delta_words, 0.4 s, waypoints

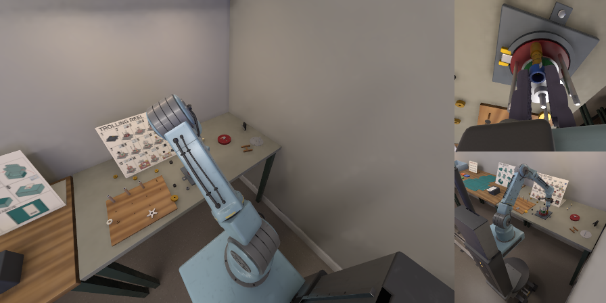R -172 622 596, 0 100 -1, 93 0 -37, 15. Base. Camera 1512, 0 70 71, 100 0 0

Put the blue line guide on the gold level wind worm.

R down 10 tipaway 1 close 15 B500500500
